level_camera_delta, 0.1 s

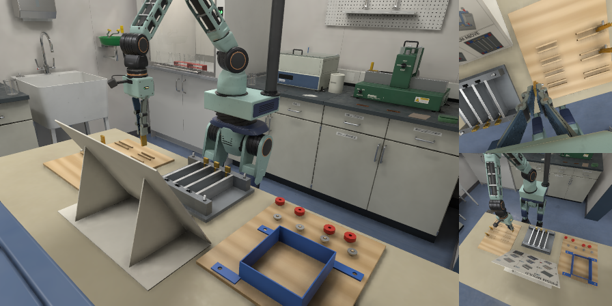R -292 363 1016, 1 100 0, -73 0 69, 7. Base. Camera 521, 1 40 92, 100 -3 0

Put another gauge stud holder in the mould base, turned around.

R532500457500537500493 B500500500
